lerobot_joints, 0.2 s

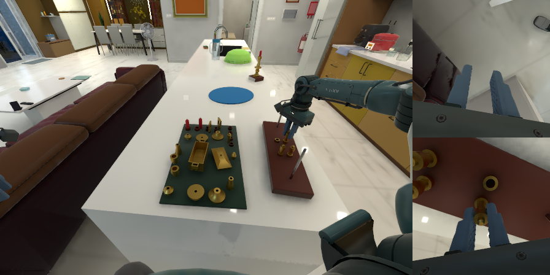R joints 105 64 -122 61 -75 77 -99, 486 -554 78, 0 0 -100, 100 4 0, 17. L joints 101 53 -106 78 -83 85 -51, 530 361 121, 0 1 -100, -97 -25 0, 27. Torso joints 446. Base. Head -22 38. Camera 109 -32 486, 73 -29 -62, -37 -93 0
{"right_j1.pos": 105.1, "right_j2.pos": 64.4, "right_j3.pos": -122.4, "right_j4.pos": 61.5, "right_j5.pos": -75.1, "right_j6.pos": 76.8, "right_j7.pos": -98.7, "right_grip.pos": 15, "left_j1.pos": 100.9, "left_j2.pos": 52.9, "left_j3.pos": -105.5, "left_j4.pos": 78.5, "left_j5.pos": -82.6, "left_j6.pos": 85.1, "left_j7.pos": -51.1, "left_grip.pos": 24, "t1.pos": 446.0, "forward.pos": 0.0, "left.pos": 0.0, "turn_left.pos": 0.0, "pan.pos": -21.9, "tilt.pos": 38.1}

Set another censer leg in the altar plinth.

{"right_j1.pos": 104.3, "right_j2.pos": 64.3, "right_j3.pos": -122.4, "right_j4.pos": 61.3, "right_j5.pos": -75.0, "right_j6.pos": 76.2, "right_j7.pos": -98.8, "right_grip.pos": 0, "left_j1.pos": 100.9, "left_j2.pos": 52.9, "left_j3.pos": -105.5, "left_j4.pos": 78.5, "left_j5.pos": -82.6, "left_j6.pos": 85.1, "left_j7.pos": -51.1, "left_grip.pos": 24, "t1.pos": 446.0, "forward.pos": 0.0, "left.pos": 0.0, "turn_left.pos": 0.0, "pan.pos": -21.9, "tilt.pos": 38.1}
